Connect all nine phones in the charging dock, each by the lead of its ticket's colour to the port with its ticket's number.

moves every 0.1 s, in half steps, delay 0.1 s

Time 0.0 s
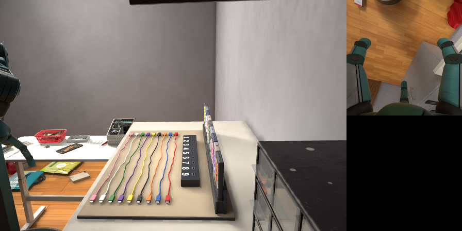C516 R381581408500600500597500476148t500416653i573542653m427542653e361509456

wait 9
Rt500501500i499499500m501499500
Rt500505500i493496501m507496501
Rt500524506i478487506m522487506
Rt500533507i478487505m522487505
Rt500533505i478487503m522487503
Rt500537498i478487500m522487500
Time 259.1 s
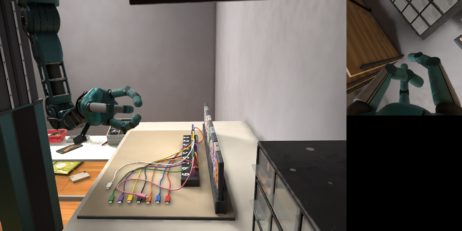C516 R476536389580494440560525576027t500530607i515509652m485509653e398563483

R506506519473490528500
R506510519473490528500
R508514519474488530500
R509520521476488532500
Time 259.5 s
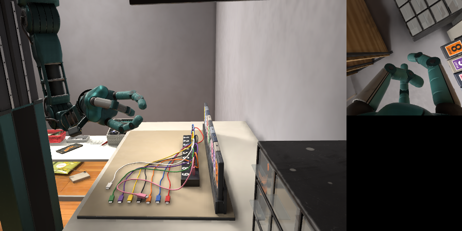C516 R478537393584500446547550573027t500530607i515509652m485509653e395564485

R509524521478488531500
R509526521478488531500
R509530521478486531500
R507534521479486533500
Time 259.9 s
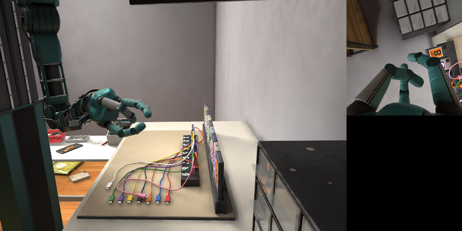C516 R480543398587513453524572565027t500530607i515509652m485509653e394564486

R505538522481486533500
R505542522483486534500
R502546520485484536500
R500550518485484536500
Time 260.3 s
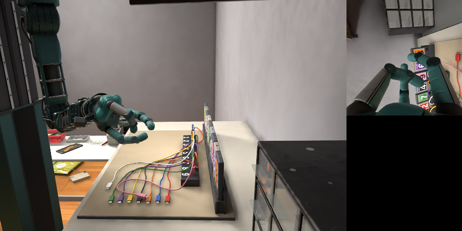C516 R481552403586528459499583556027t500530607i515509652m485509653e392564488

R498552519487484536500
R496554519487484536500
R494554520487484536500
R490556519489484535500
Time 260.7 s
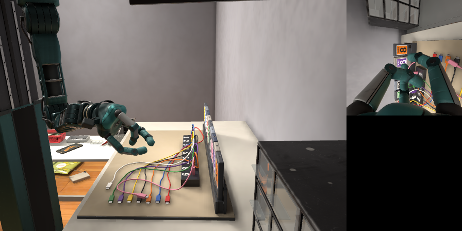C516 R481563407581547465472584546027t500530607i515509652m485509653e391564488

R487558517492484537500
R485560516494482538500
R485560514496482538500
R482562512500486539500
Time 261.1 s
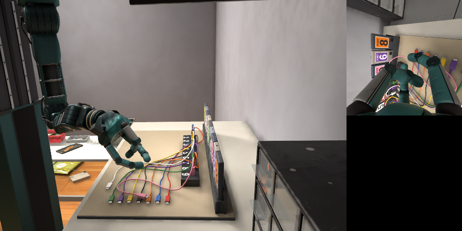C516 R478576411570565471446576537027t500530607i515509652m485509653e391564488

R480562511502488538500
R479560507507492540500
R480556500508498537500
R489534498507500525500
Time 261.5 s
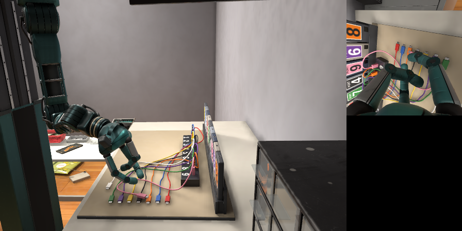C516 R473589413552582477425557534027t500530607i515509652m485509653e393564486

R496514499
R500500500
hold
hold
